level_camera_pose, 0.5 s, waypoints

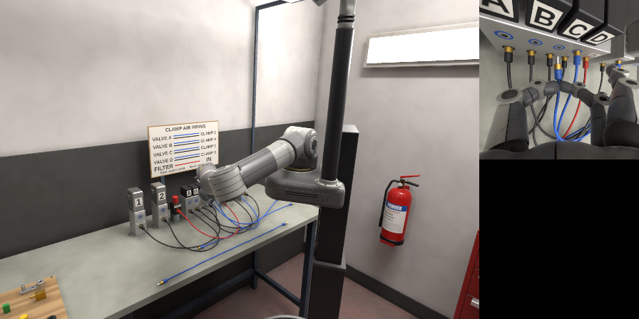R -144 619 1363, -2 79 61, 71 -42 57, 0, tips 0 -12 159, 30 94 177, 0 9 164, -30 94 177. Base. Camera 720, 1 27 96, 100 -2 0
R464655591498579561571458557000t500500500i500500500m500500500r500500500 B500500500

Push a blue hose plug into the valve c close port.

R461655594501578563575458551000t500511493m500478485r500501499
